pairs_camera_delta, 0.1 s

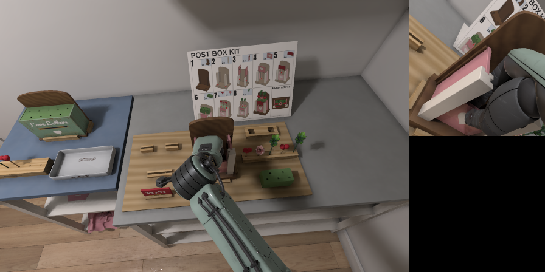R 20 88 663, 24 48 84, 4 -87 49, 0, tips 20 47 149, 22 67 150, 8 54 75, -13 51 68. Base. Camera 1506, -5 -57 -82

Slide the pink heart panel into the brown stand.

position x=+0 y=+2 z=+3 rotation rx=+0.1 ry=-0.1 rz=+0.0 thumb thumb_x=+3 thumb_y=+10 thumb_z=-3 index index_x=+1 index_y=-9 index_z=-3 middle middle_x=+0 middle_y=+0 middle_z=+0 ring ring_x=+0 ring_y=+0 ring_z=+0 | base forward=+0 left=+0 turn_left=+0.0
